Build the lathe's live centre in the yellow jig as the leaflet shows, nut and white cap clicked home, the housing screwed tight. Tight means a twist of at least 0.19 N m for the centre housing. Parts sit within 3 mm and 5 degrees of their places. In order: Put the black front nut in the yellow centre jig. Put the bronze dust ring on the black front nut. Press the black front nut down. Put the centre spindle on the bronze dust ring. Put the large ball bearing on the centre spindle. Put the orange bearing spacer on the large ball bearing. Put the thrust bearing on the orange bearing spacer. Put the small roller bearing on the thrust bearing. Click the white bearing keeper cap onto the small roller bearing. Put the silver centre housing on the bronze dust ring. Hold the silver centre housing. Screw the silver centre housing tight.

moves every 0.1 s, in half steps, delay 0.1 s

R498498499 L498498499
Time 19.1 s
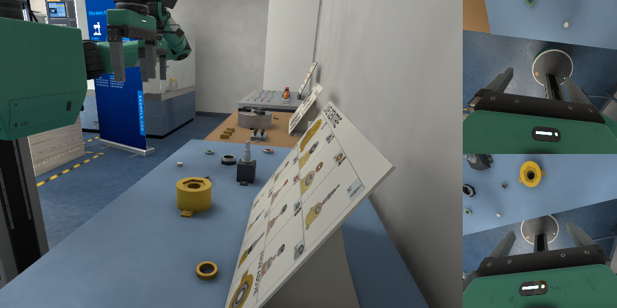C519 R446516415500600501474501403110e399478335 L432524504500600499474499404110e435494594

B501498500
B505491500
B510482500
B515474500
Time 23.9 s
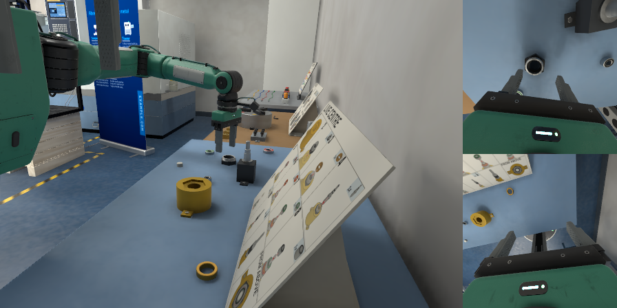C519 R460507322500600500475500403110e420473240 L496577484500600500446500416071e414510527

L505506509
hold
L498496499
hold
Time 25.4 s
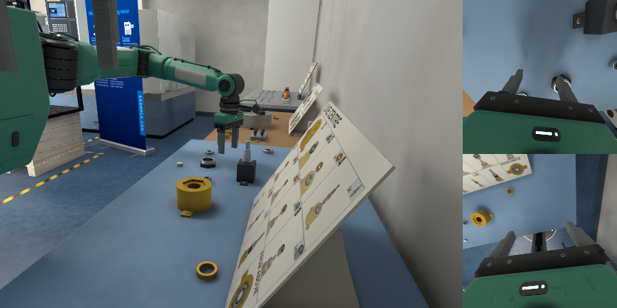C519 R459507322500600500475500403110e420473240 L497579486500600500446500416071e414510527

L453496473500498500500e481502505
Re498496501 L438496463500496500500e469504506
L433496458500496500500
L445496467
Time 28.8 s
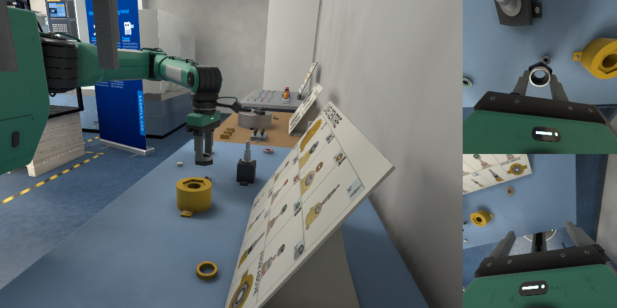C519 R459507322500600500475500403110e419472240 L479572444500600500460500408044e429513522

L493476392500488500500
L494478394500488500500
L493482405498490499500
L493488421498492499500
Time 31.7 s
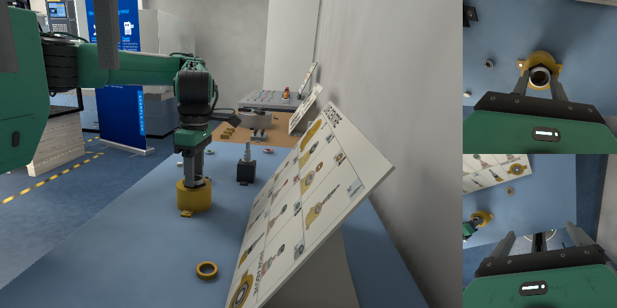C519 R459507322500600500475500403110e419472240 L477574409500600499473499404044e461516501

hold
L499488498502500499518
hold
hold
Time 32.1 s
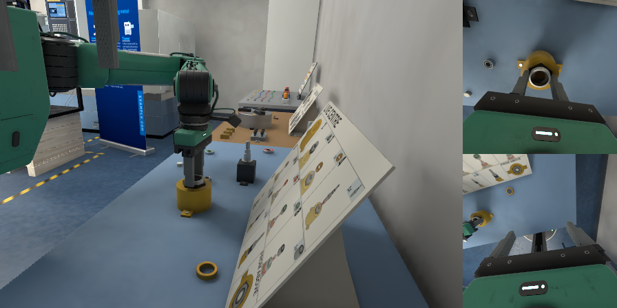C519 R459507322500600500475500403110e419472240 L477573409500600500473500404057e461515500

hold
L498498501
L498478501
L498460494
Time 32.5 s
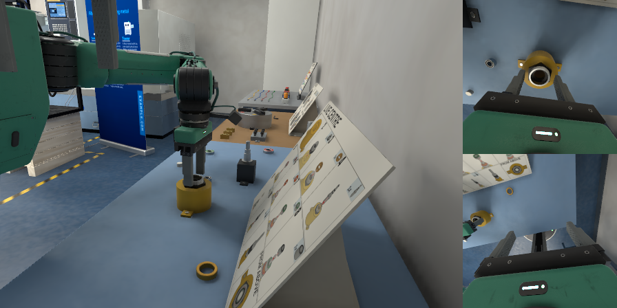C519 R459507322500600500475500403110e419472240 L477572409500600500473500404062e462515500

L504468462
L512486428
L517504408500500500500e567498418
L519516404
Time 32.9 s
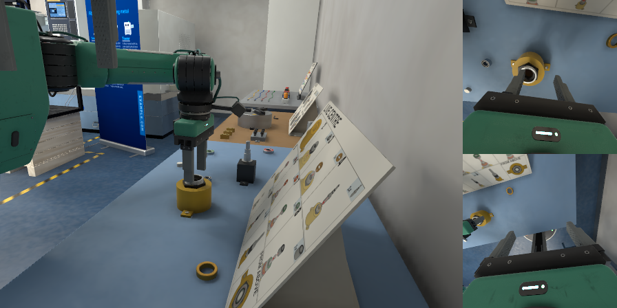C519 R459507322500600500475500403110e419472240 L479567398500600500473500404062e468513493

L519520404
L517520404
L515518405499498498500
L517520404
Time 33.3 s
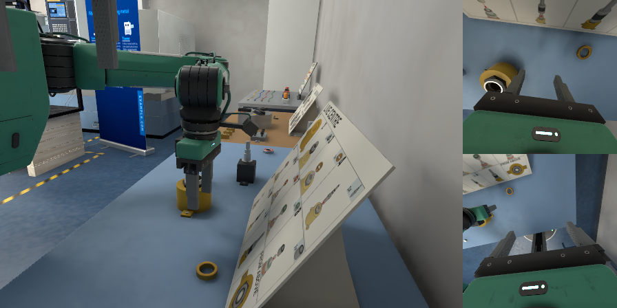C519 R459507321500600500475500403110e419472240 L484571377499600500473500404062e481515473

L517520404
L518520406e524510406
L516520421e516508423
L512522439
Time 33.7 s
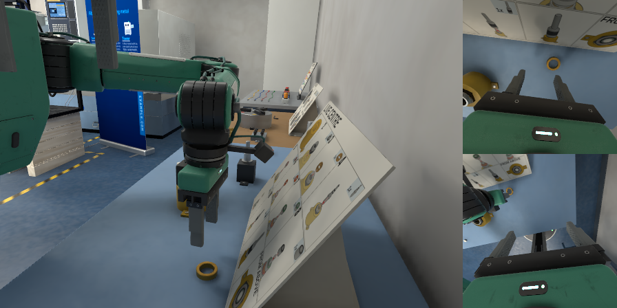C519 R459507321500600500475500403110e419472240 L488577354499600501474500403062e489518447

L506522467
L501520489
L500512500
hold
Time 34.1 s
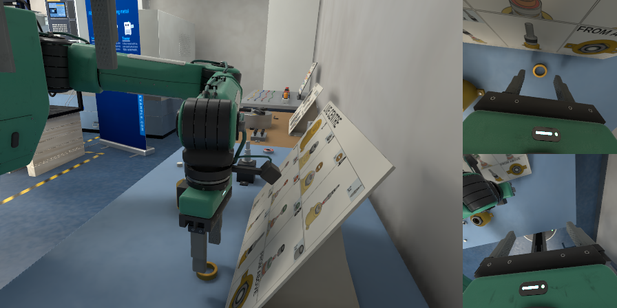C519 R459507321500600500475500403110e419472240 L489581350500600500474500403062e489521443

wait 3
L498498501
hold
L497500503
hold
hold
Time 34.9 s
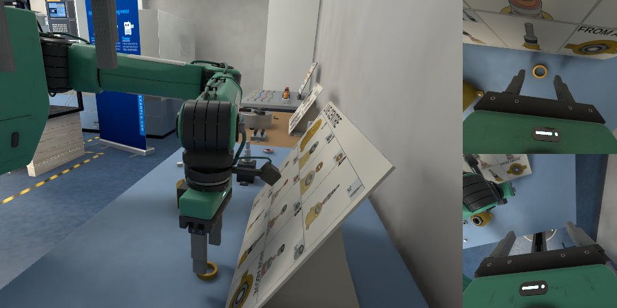C519 R459507321500600500475500403110e419472240 L489581350500600500474500403062e489521443

hold
L498510501
L496524501
L496530501
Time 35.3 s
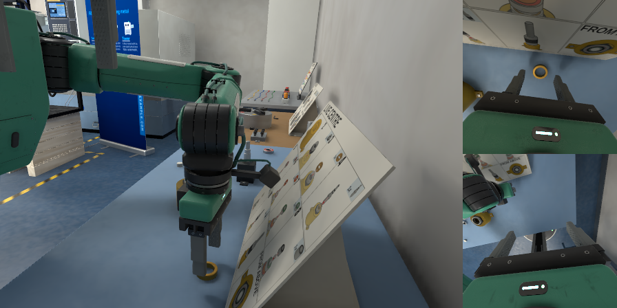C519 R459507321500600500475500403110e419472240 L489583350500600500474500403062e489522443

L496528501
L498516501
hold
hold
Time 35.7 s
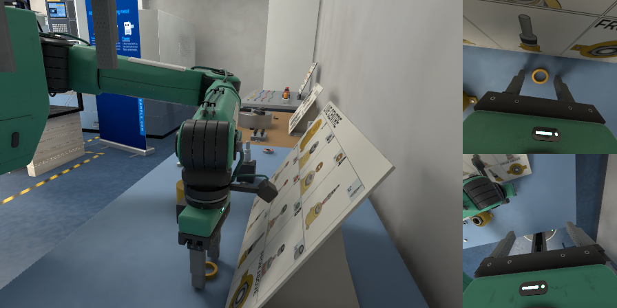C519 R459507321500600500475500403110e419472240 L489588350500600500474500403062e489525443

hold
L499498502500500500460
L499498502500500500460
L498498501500500500460
L498498501500500500462
hold
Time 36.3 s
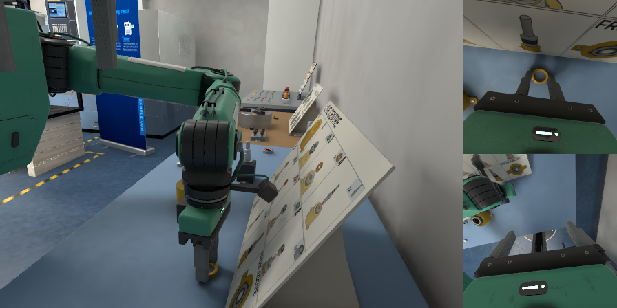C519 R459507321500600500475500403110e419472240 L489588350500600500474500403035e488525443

hold
L499488502
L497470505
L493458527
L484460562e492476562
